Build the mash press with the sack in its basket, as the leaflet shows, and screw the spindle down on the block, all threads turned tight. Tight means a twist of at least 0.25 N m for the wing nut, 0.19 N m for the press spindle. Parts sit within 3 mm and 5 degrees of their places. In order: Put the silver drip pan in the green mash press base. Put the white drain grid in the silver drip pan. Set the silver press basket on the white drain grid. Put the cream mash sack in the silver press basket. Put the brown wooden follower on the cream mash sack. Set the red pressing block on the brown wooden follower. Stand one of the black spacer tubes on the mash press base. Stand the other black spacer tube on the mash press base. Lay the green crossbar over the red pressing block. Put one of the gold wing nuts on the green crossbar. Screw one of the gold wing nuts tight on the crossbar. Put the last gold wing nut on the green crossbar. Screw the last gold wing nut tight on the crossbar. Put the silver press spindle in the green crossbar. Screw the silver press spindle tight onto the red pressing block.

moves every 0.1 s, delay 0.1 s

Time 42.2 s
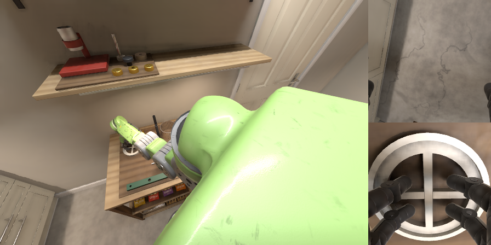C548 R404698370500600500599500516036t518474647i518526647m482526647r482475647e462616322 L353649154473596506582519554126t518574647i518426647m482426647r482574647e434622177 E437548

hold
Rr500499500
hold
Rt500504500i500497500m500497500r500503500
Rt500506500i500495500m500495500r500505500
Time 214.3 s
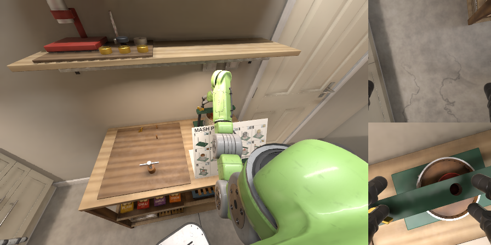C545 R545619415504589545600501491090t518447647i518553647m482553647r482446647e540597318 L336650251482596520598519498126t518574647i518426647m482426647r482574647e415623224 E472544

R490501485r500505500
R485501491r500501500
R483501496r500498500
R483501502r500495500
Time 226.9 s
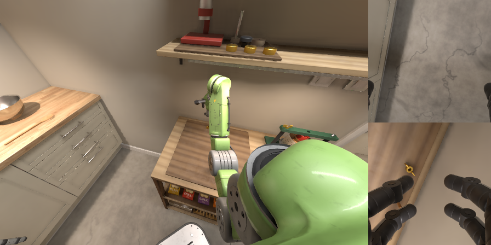C545 R536614398500587550480451585032t519476647i518524647m482525647r482476647e543610307 L337651251483596520598518498126t518574647i518426647m482426647r482574647e420622224 E472544

hold
hold
hold
hold
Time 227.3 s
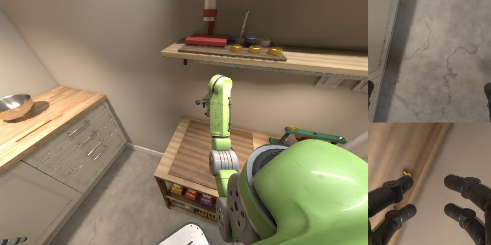C544 R535614398499587550481451585032t519476647i518524647m482525647r482476647e536610309 L335648251481596521598520498126t518574647i518426647m482426647r482574647e414623224 E472544

hold
hold
hold
hold
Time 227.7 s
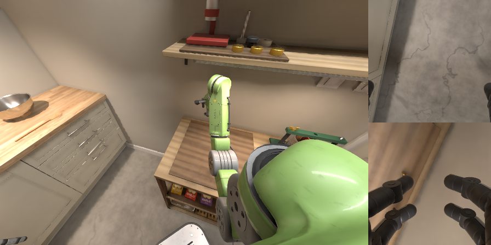C545 R535614398499587550480451585032t519476647i518524647m482525647r482476647e538610308 L336650251482596521598519498126t518574647i518426647m482426647r482574647e416622224 E472544

hold
hold
E487499
E460497
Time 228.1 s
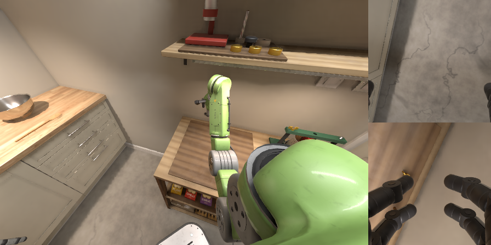C544 R534614398499587550480451585032t519476647i518524647m482525647r482476647e536610309 L335649251481596521598519498126t518574647i518426647m482426647r482574647e415623224 E472544

E425494
E396493
E381492
E384492
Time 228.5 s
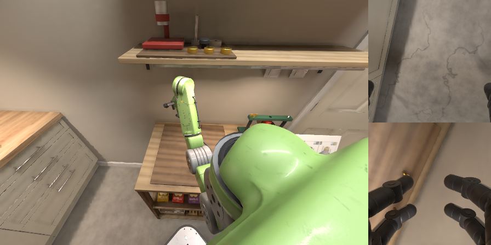C543 R478615400483587547454451574032t519476647i518524647m482525647r482476647e510610316 L337650197476596514594519530126t518574647i518426647m482426647r482574647e421623197 E453543

E404493
E437495
hold
hold
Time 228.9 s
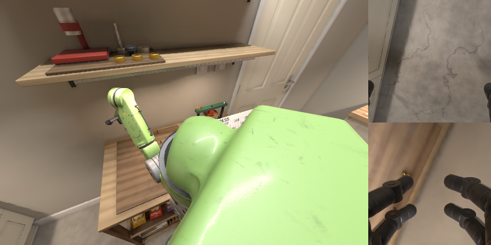C541 R415615379466587537429451550032t519476647i518524647m482525647r482476647e476611313 L362650136473596503575519563126t518574647i518426647m482426647r482574647e440624169 E430541

hold
hold
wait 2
R501507505499496496500
R502516512498491491500
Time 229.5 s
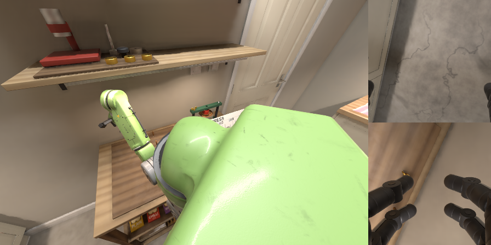C541 R411615376465587536428451549032t519476647i518524647m482525647r482476647e474611312 L365650133472596503573519565126t518574647i518426647m482426647r482574647e442624167 E429541

R502528521496488488500
R503539529495486487500
R503547533494484486500
R502550534492483485500
